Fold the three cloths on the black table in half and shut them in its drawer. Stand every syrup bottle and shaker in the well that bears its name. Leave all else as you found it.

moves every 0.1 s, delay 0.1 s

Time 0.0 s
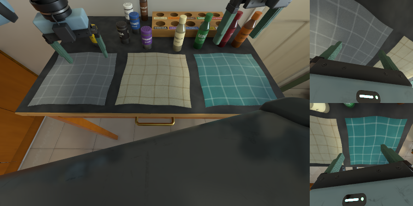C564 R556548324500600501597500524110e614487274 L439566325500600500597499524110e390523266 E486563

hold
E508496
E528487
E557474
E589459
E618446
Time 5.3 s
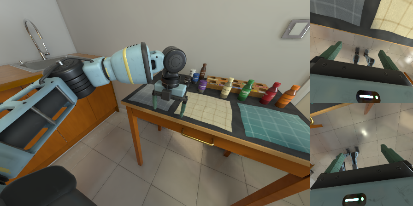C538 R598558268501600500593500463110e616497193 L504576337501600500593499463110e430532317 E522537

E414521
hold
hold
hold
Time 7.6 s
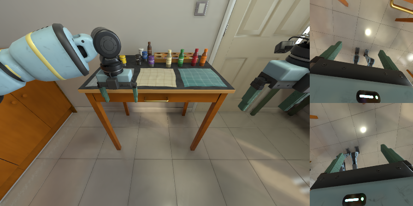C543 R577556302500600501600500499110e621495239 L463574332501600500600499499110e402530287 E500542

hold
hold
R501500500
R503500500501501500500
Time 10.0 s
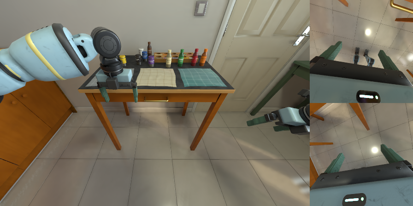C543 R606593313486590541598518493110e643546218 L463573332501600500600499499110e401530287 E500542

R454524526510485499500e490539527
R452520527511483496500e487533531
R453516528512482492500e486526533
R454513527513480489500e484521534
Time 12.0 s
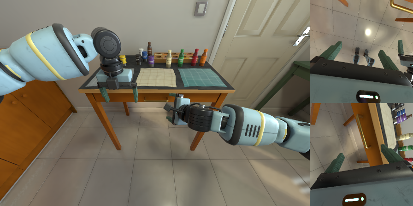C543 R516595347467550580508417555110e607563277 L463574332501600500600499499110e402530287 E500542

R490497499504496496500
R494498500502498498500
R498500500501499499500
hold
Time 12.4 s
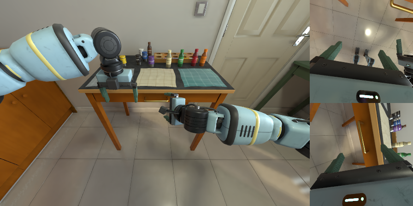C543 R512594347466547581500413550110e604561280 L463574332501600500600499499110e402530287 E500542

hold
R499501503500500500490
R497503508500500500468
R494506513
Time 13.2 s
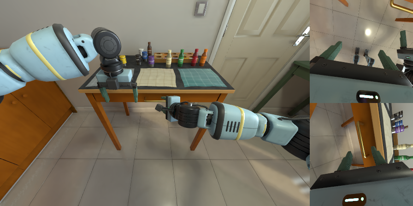C543 R508598355466547581500413550050e599563282 L463574332501600500600499499110e402530287 E500542

R492509519500500500496
R492511518e484501507
R492511518
R492510518
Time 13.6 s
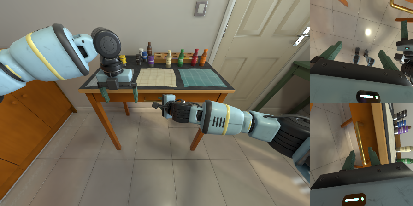C543 R505602364466547581500413550039e593565285 L463574332501600500600499499110e402530287 E500542

R493511516500500500497
R495508513
R496505509
R498502505
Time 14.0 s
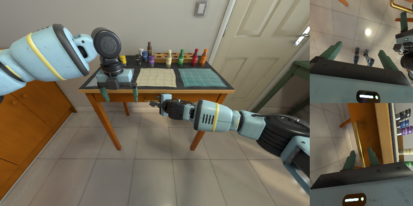C543 R502606370466547581500413550036e587567287 L463574332501600500600499499110e402530287 E500542

hold
hold
hold
R500500500500501500464
hold
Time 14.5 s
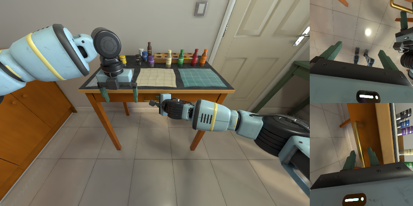C543 R502606371466547581500413550036e586567287 L463574332501600500600499499110e402530287 E500542

hold
hold
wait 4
R500500498
R500500494
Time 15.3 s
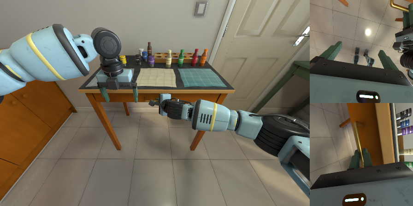C543 R502606371466547582500413550012e586567287 L463574332501600500600499499110e402530287 E500542

R500500487
R500500481
R500500477
R500500476
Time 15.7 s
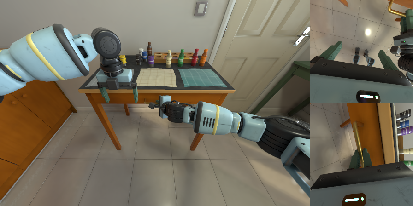C543 R502606365466547582500413550012e588568286 L463574332501600500600499499110e402530287 E500542

R500500477
R501500478
R501500478
R501500478
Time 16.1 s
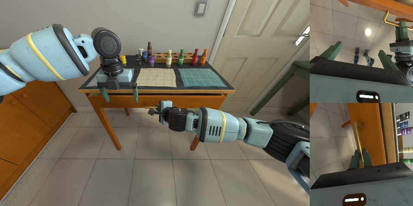C543 R502606356467547582500413550012e591570284 L463574332501600500600499499110e402530287 E500542

R501499478
R501499477
R501499477
R501499477
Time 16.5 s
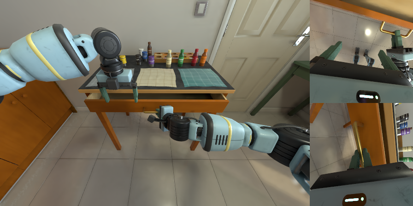C543 R502606347467547582500413549012e594572282 L463574332501600500600499499110e402530287 E500542

R501499478
R502499478
R502499477
R502499477
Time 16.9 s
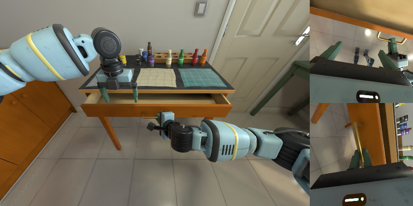C543 R502606337467547582500413549012e596574280 L463574332501600500600499499110e402530287 E500542

R502499478
R502499478
R502499477
R502499477
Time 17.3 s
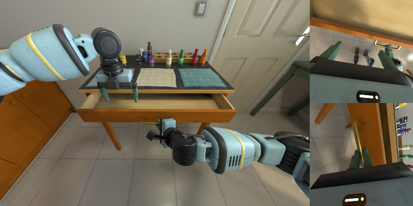C543 R502606328467547582500413550012e597577279 L463574332501600500600499499110e402530287 E500542

R502499478
R502499478
R503499480
R503499484
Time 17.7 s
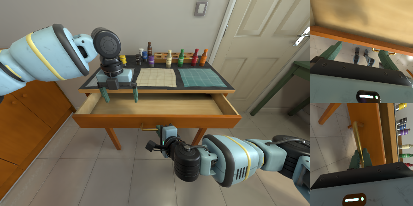C543 R501606319467547582500413550012e597580277 L463574332501600500600499499110e402530287 E500542

R503499490
hold
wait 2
R503498498
R503498496
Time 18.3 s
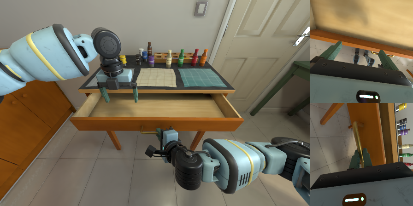C543 R501606316466547582500413550012e597581276 L463574332501600500600499499110e402530287 E500542

R503498494
R503498493
R503498493
R503498493
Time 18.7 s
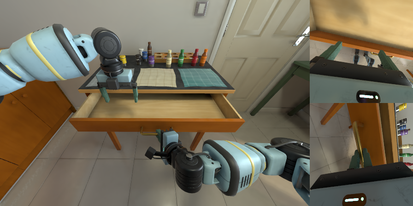C543 R501606314466547582500413550012e597582276 L463574332501600500600499499110e402530287 E500542

R503498493
R502498492
R502498492
R502498493
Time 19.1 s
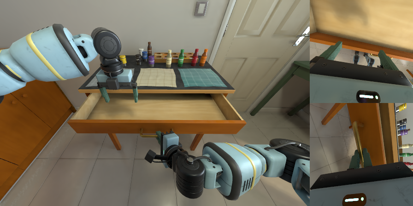C543 R501606312466547582500413550012e597583276 L463574332501600500600499499110e402530287 E500542

R503498493
R502498493
R502498493
R502498493
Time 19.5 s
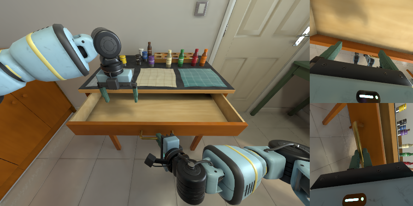C543 R501606309466547582500413550012e596584275 L463574332501600500600499499110e402530287 E500542

R502498493e502498501
R502498492
R502498492
R502498493
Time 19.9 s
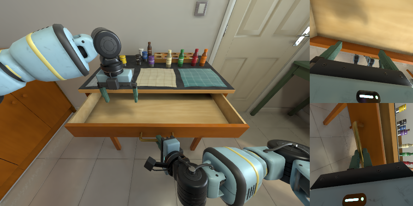C543 R501606307466547582500413550012e596584276 L463574332501600500600499499110e402530287 E500542

R502498493
R502498493
R502498493
R502498493
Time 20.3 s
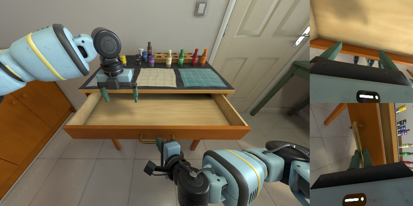C543 R501606304466547582500413550012e595585275 L463574332501600500600499499110e402530287 E500542

R502498492
R502498492
R502498493
R502498493
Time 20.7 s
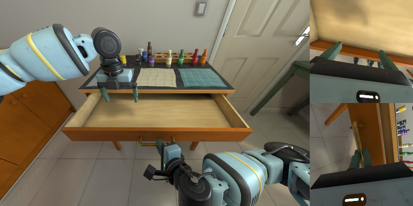C543 R501606302466547582500413550012e595586275 L463574332501600500600499499110e402530287 E500542

R502498492
R502498492
R502498493
R502498493
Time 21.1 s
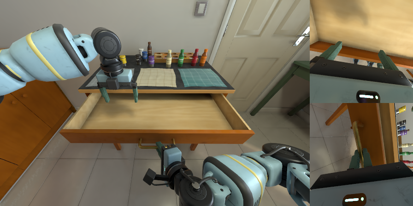C543 R501606299466547582500413550012e594587274 L463574332501600500600499499110e402530287 E500542

R502498492
R502498492
R501498493
hold
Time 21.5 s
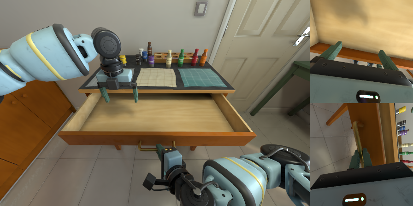C543 R501606297466547582500413550012e593588274 L463574332501600500600499499110e402530287 E500542

hold
hold
R500500500500500500500
hold
hold
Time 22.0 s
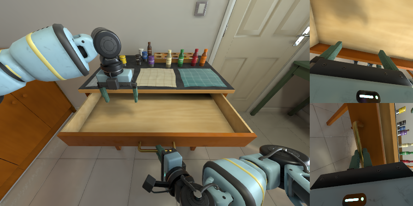C543 R501607296466547582500413550012e593589274 L463574332501600500600499499110e402530287 E500542

hold
R500500500500500500526
hold
hold
hold
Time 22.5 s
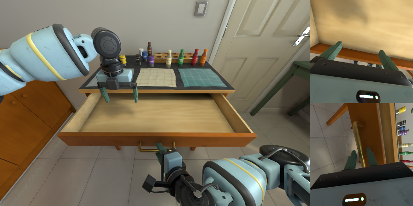C543 R501607296466547582500413550037e593589274 L463574332501600500600499499110e402530287 E500542

hold
hold
R501499499497500500500 L499499499500502500500
R502497498493500500500 L498498498500505500496
R502498497488500500500 L497497497500509500500
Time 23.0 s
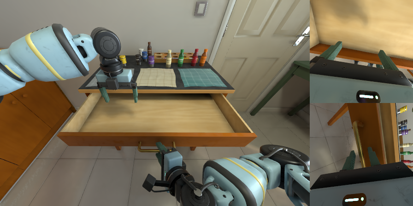C543 R501606296466549580500415553038e593588274 L463574332501600500600499497109e401530287 E500542

R501499496485500500500 L497496496500511500497
R501498496484499500500 L497496495500512500500
R502497496483499500500 L496496494500513500497
R503494495484500500500e503488506 L496496493500514500500
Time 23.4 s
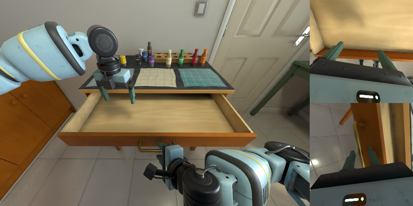C543 R502605295466566567500428570038e594586275 L462572330501600501598500481100e400530286 E500542

R504491495485500500500 L496495493500515500496
R504490494485500500500 L495495493500516500500
R505489494485500500503 L495495493499517500496
R505488495485500500500 L495495493499517500500
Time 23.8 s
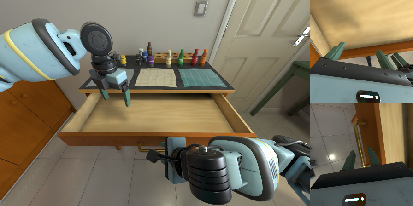C543 R504602292466579551500446584039e595581278 L460570327501600501591500459092e397530285 E500542

R506486496486500499500 L496495493500516500497
R507483498487501497500e500493504 L496495493500516500500e494496496
R509481501488501495505e496481510 L495494493500516500496
R510479504489501492500e495473515 L495494493500516500500
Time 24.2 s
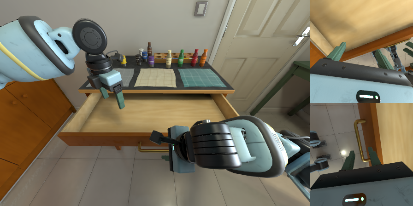C543 R506595291468589534500465594046e595578280 L458568324501600500578500437085e394531283 E500542

R511477507490502491503e495466515 L495495493500517500497
R511475507491502491500e499459512 L495494493500517500500
R513475507491502491503e503454509 L495495493500516500496
R517477509491501492500e510455503 L496495493500515500500
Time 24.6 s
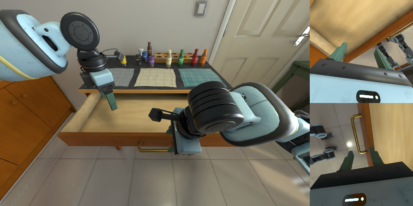C543 R511585294480596521499479598052e594563285 L456566321501600500560500420078e392530282 E500542

R521478512493501494503e513463498 L496495494500515500497
R525480513495501495500e518467493 L496495494500515501500
R528481514496501496500e518475491 L496496493500515501497e495493496
R529480516496501497500e517480490 L496495493500514500500e495491495
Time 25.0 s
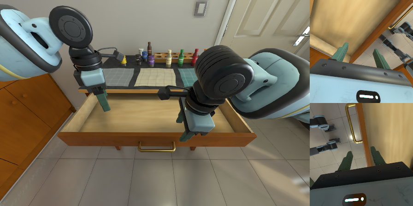C543 R521575298489599511499488599055e599545285 L454563318500600500540500408072e390529280 E500542

R530482516496501496505e516478489 L496496494499514500497
R530482516496500496500e516477488 L496496494499514500500
R529481516496500496503e513477488 L496495494500514500496e496496496
R529481516496501496500e509478490 L496495494500514500500e495495495
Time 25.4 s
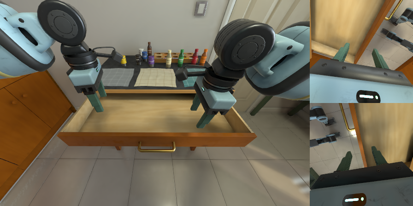C543 R534567305494600505499495600063e606536280 L452561315500600500519500402065e388527278 E500542

R528481516496501496500e508479490 L496496494500514500500
R523485513e507484491 L497497495500511500500
R516490509499500498500e504489494 L498498497500508500500
R508496504e501492497
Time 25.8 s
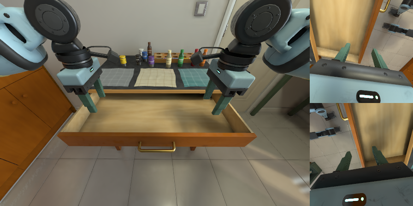C543 R545560311498600500500500600063e610527276 L451560313500600500501500400065e386526277 E500542

L499499500
R500500500
hold
B501500500
B507500500
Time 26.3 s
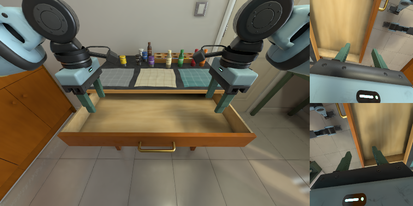C543 R546559312499600500500500600063e610526275 L450560313500600500499500400065e386526277 E500542

B518500500
R500501502499501500500 B532499500
B545499500
B554499499
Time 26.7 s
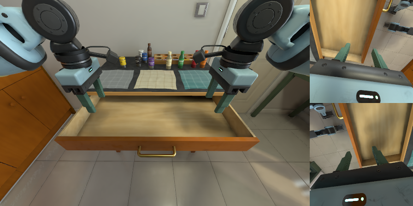C543 R546559312499600500501500600063e611526276 L450560313500600501499501400065e386526278 E500542

B560499499
B563499500
B562499500
B559499500
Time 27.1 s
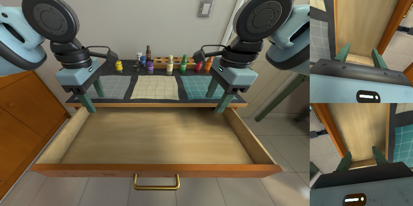C543 R546559312499600500501500600063e610526275 L450560313500600500499500400065e386526277 E500542

B552499499
B543499499
B532499500
B520499500
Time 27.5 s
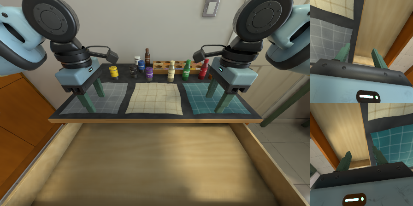C543 R546560312499600499501501600063e610526274 L450560313500600500499500400065e386526276 E500542

hold
hold
L500499497
hold
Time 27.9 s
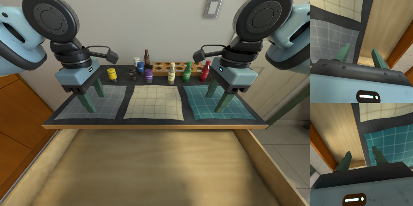C543 R546559312499600499501501600063e610526275 L450560313500600500499500400065e386526276 E500542

hold
R500501501
hold
hold
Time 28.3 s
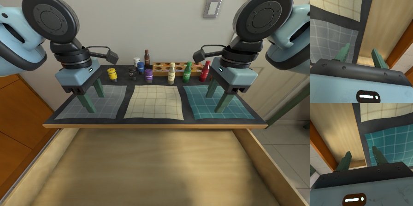C543 R546559312499600499501501600063e610526275 L450560313500600500499500400065e385526276 E500542

hold
R497502505 L503502505
R494505510 L507505510
R491508516 L511508517
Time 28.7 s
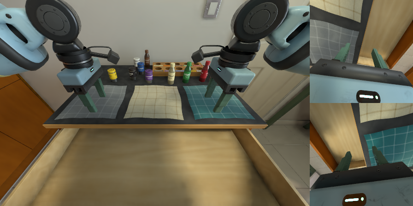C543 R545560313499600500501500600063e610526276 L451560314500600500499500400065e386526277 E500542

R488510521500501500500 L514510522500501500497
R486511523 L515511524
R485511524 L515511524
R485511524 L516511524
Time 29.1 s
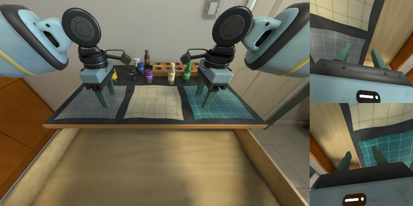C543 R540564322500600499502501600063e603528280 L457565323500600500498500400062e393528282 E500542

R486511523501501500497 L516511524500501500500
R486512523501501500497e480501510 L516511524e524500511
R486511523 L516510524
R486510524 L515510524
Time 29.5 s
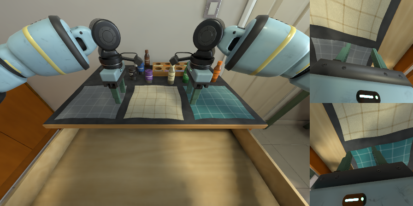C543 R534569332500600499503501600060e594529285 L464569334500600499498499400062e403529287 E500542

R486511523 L515512524501501500497
R487513522500501500500 L514513523501501500497
R489515521 L513514521
R492519518 L510518518
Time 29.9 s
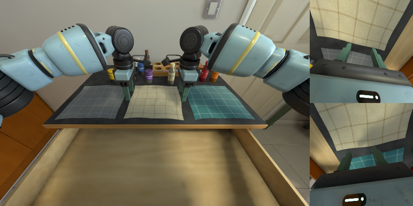C543 R528575342500600499504501600060e584531290 L471575344500600500497500400059e414532291 E500542

R495522513501500500500 L506522514
R498520509 L502520509
R499514505 L501514505
R499507502 L500507502
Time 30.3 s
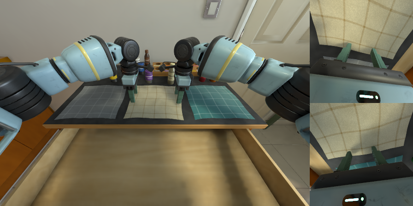C543 R526583347500600500504500600060e579536292 L473583349500600500497500400059e420536293 E500542

hold
R500500500
hold
L500501500
R500504500 L500504500
R500507500 L500507500
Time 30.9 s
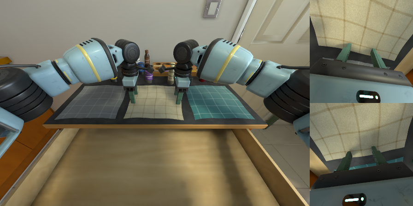C543 R526584348500600500504500600060e579537292 L473584350500600500497500400059e420537293 E500542

R500507500 L500507500
R500505500 L500506500
hold
L500505500
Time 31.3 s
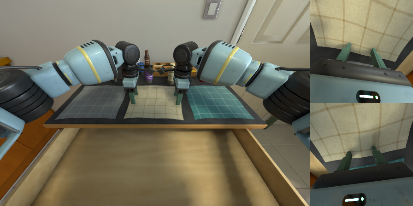C543 R526585348500600500504500600060e579538292 L473585350500600500497500400059e420538294 E500542

L500504500
hold
R500504500
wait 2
R500504500500500500493 L500504500499500500494
hold
L500503500
hold
